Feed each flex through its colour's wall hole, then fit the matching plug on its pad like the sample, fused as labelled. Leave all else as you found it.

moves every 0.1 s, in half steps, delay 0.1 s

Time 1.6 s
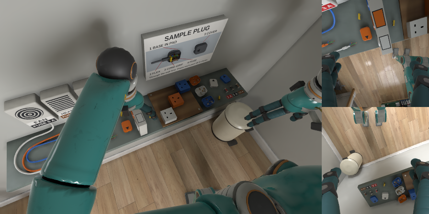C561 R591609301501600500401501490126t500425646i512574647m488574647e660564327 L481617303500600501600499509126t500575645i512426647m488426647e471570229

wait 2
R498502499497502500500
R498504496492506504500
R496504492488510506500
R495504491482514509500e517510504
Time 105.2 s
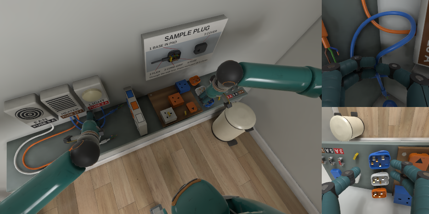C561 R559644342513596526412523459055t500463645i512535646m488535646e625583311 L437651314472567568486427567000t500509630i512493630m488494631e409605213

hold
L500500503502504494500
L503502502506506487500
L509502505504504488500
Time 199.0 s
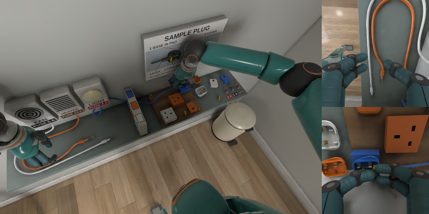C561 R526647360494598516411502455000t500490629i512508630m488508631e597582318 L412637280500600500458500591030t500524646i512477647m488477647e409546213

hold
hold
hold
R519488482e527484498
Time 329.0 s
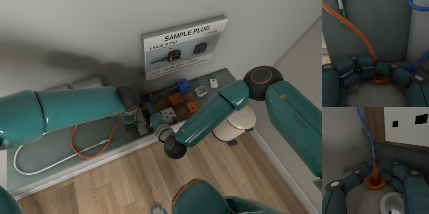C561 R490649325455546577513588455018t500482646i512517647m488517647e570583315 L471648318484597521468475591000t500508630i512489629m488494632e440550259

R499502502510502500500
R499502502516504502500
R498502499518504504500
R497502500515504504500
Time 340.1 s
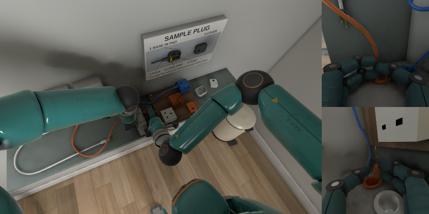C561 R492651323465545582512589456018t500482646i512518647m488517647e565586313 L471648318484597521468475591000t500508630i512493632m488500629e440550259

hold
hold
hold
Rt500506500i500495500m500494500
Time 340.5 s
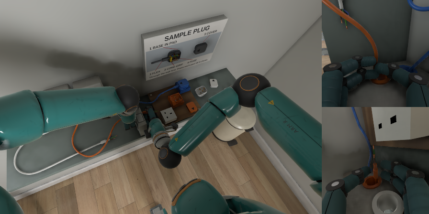C561 R491651323465542584509590458018t500482646i512518647m488517647e564588312 L471648318484597521468475591000t500508630i512493632m488500629e440550259

hold
Rt500506500i500495500m500494500
Rt500506500i500495500m500494500
Rt500506500i500495500m500494500
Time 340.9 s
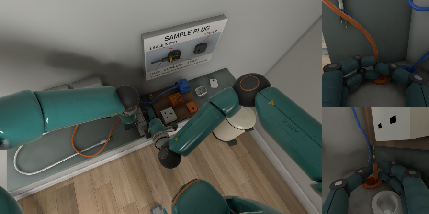C561 R491651323465542584509590458007t500488646i512512647m488512647e564588312 L471648318484597521468475591000t500508630i512493632m488500629e440550259

Rt500501499i500495500m500499499
Ri500494500
Rt500512495i500493497m500489496
Rt500522489i500488493m500482492
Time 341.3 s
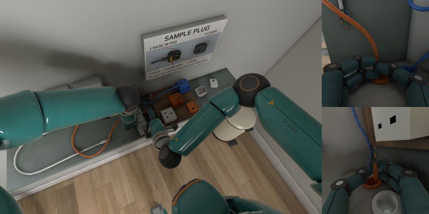C561 R491651323465542584509590458005t500488646i512508647m488512647e564588312 L471648318484597521468475591000t500508630i512493632m488500629e440550259

Rt500523489i500487493m500481493
Rt500519490i500489494m500482492
Rt500518491
Rm500481491
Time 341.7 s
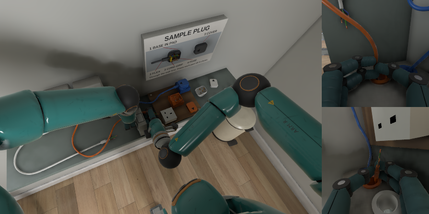C561 R491651323465542583509590458000t500492645i512506645m488511647e564588312 L471648318484597521468475591000t500508631i512493632m488500629e440550259

hold
hold
Lt500495496i500506496m500500499
Lt500501497i500500497m500494500
Lt500507499i500493498m500487501
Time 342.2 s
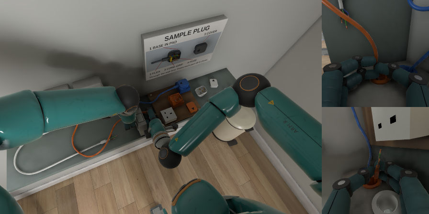C561 R491651323465542583509590458000t500492645i512506645m488511647e564588312 L471648318484597521468475591000t500508630i512493632m488499629e440550259

Lt500509500i500491499m500485502
Lt500508500i500491500
Ri500492496m500481491 Li500493500
Lt500502500i500497500m500498500
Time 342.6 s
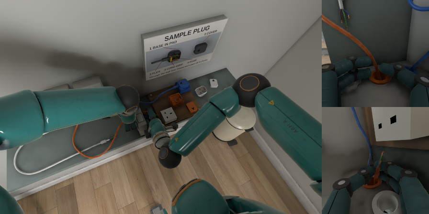C561 R491651323465542584509590458000t500493645i512506645m488511647e564588312 L471648318484597521468475591015t500517630i512484631m488485631e440550259

Li500500499
L500490497i500501500
L501474493t500499500i500502500
R500500500 L504454482
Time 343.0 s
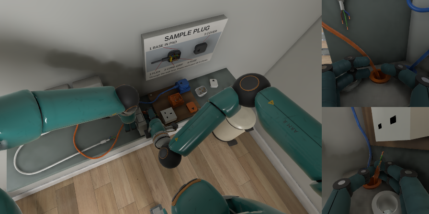C561 R491651323465542584509590458000t500493645i512506645m488511647e564588312 L471645318484596521468475591017t500518630i512483630m488484631e439548258

L510436467
L516422457
L520418452e494438459
L515436461
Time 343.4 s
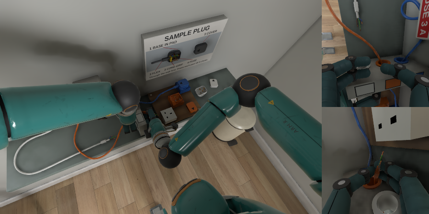C561 R491651323465542584509590458000t500493645i512506645m488511647e564588312 L474632310485596521468475591015t500517630i512484630m488484631e437541252

L506470482
L501496496
hold
hold
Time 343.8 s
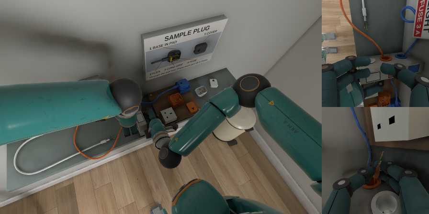C561 R491651323465542583509590458000t500493645i512506645m488511647e564588312 L475626306484597521468475591015t500517630i512484630m488484631e437534248

Ri500492497m500480491
Li500499500
Lt500507506i500493506m500493506
Lt500523516i500476516m500475516
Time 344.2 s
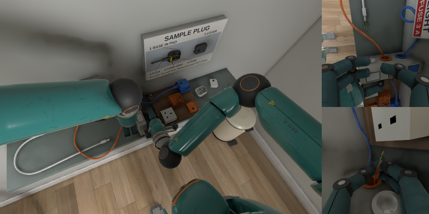C561 R491651323465542584509590458000t500493645i512506645m488511647e564588312 L475626306484597521468475591016t500517630i512484631m488484631e437534248

Lt500543517i500461517m500460517
Lt500548510i500454510m500454510
Lt500537501m500467502
Lt500521498i500477498m500478498
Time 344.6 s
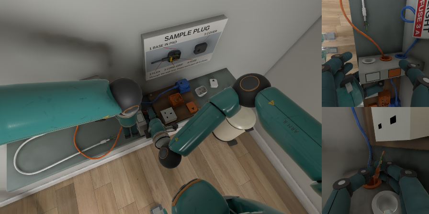C561 R491651323465542584509590458000t500493645i512506645m488511647e564588312 L475626306484597521468475591102t500561648i512442649m488441649e437534248

hold
Lt500503499
R502498501 Lt500496500i500504500m500504500
R508488503 Lt500488500i500512500m500512500
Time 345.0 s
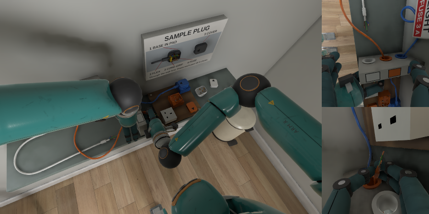C561 R491651323465542584509590458000t500493645i512506645m488511647e564588312 L475626306484597521468475591126t500575646i512426646m488426647e437534248

R516478505 Lt500488500i500512500
R522474507503498500500t500516492m500479490 Lt500490499i500511499m500510499
R525474507 Lt500493499i500511499m500510499
R525476507504496498500 Lt500494500i500511500m500511500
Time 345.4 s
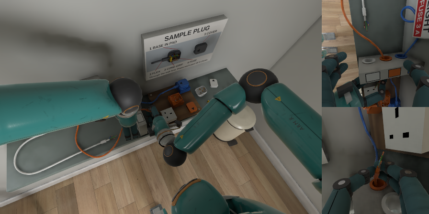C561 R496646325464541584510591459000t500493645i512505645m488511647e569584314 L475626306484597521468475591101t500561646i512442646m488442647e437534248

R527480508507496498500 Lt500495500i500512500m500512500
R531484509511494499500t500519490i500492496m500477488 Lt500494500i500513500m500512500
R533488510511492499500t500521488i500490495m500475487 Lt500493500i500512500m500512500
R534492509512490497500t500523486i500489494m500473485 Lt500492500i500512500m500512500
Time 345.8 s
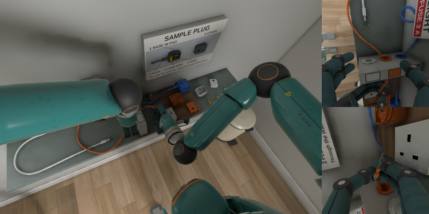C561 R501642326461537584513593465000t500493645i512505645m488511647e573581316 L475626306484597521468475591083t500555646i512455646m488454647e437534248

R534494509512488497500t500523487 Lt500491500i500512500m500512500
R535496510514488498500i500490495 Lt500491500i500512500m500512500
R535496510514490498500 Lt500491500i500512500m500512500
R534496509512490497500e522486505 Lt500491500i500512500m500512500
